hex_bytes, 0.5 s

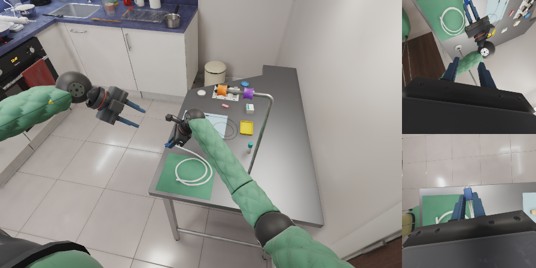R -139 786 645, -55 83 4, 4 -3 100, 18. L -213 513 536, 66 73 18, 38 -54 75, 44. Camera 1688, 0 74 67, 100 0 0

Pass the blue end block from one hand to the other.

AC45884114E67F5803FF079C7F88278058B77B89A1
